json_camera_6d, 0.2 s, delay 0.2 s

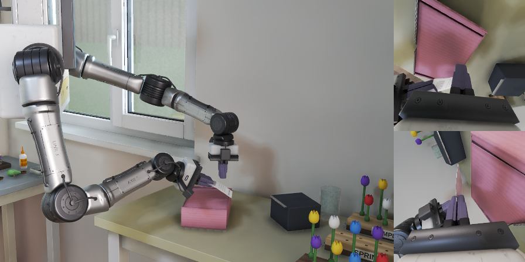R 35 163 1622, 86 30 40, -42 88 24, 0. L 86 145 1689, -3 99 16, 99 1 12, 0. Base. Camera 1573, 2 -98 -21
{"right": {"position": [0.035, 0.163, 1.622], "rotation": [0.282, 0.376, -0.883, -0.417, 0.877, 0.240], "gripper": 0.000}, "left": {"position": [0.086, 0.145, 1.689], "rotation": [-0.119, -0.159, 0.980, 0.992, 0.011, 0.122], "gripper": 0.000}, "base": [0.000, 0.000, 0.000]}

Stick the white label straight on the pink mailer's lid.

{"right": {"position": [0.000, 0.157, 1.664], "rotation": [0.245, 0.379, -0.892, -0.432, 0.867, 0.250], "gripper": 0.000}, "left": {"position": [0.086, 0.145, 1.689], "rotation": [-0.119, -0.158, 0.980, 0.992, 0.010, 0.122], "gripper": 0.000}, "base": [0.000, 0.000, 0.000]}
